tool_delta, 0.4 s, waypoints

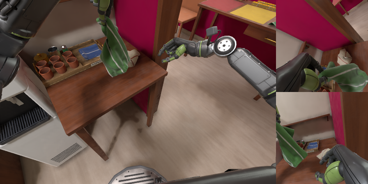R 106 347 460, -79 59 -16, -31 -17 94, 11, tips 15 28 124, 15 65 126, 7 44 74, -10 40 66, -22 39 60. L -112 195 457, -23 96 15, -25 9 -96, 0, tips 16 -38 124, 18 -52 125, 7 -45 63, -10 -43 56, -22 -42 51. Base. Head -8 52. Camera 535, 0 79 61, 100 0 0

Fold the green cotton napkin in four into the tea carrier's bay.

R500500500500500500501t500500500i500500500m500500500r500500500l500500500 L501500499497507467500t501487496i501511495m500500500r500500500l500500500 B500500500 E500500
